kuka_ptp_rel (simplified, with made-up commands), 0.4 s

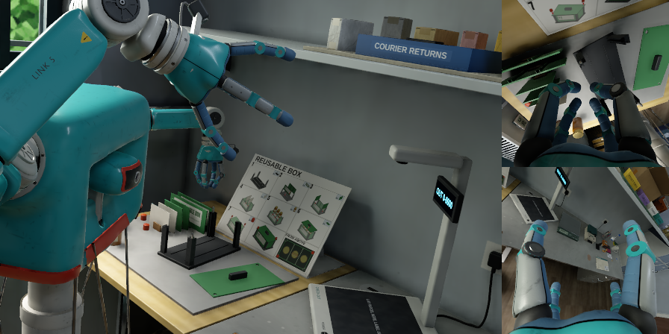R joints 45 87 12 121 102 -72 113, 409 -305 625, 75 51 -43, 54 -84 -4, 126, tips 0 -73 123, 72 0 123, 0 72 123, -72 0 123. L joints -37 66 43 89 -97 94 -36, 178 694 197, 8 -12 -99, 98 -18 10, 23, tips 0 18 123, 18 0 123, 0 -18 123, -18 0 123. Torso joints 481. Base. Camera 486 -1010 730, -10 96 -26, 98 14 12

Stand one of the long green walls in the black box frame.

R: PTP_REL {A1 0.31, A2 0.09, A3 -0.19, A4 -0.15, A5 0.11, A6 -0.04, A7 -0.02}
L: PTP_REL {A1 6.08, A2 1.81, A3 -6.59, A4 -20.77, A5 -6.11, A6 -5.19, A7 -6.50}
L: GRIP(22.9)
SET_torso({t1 -1.1})
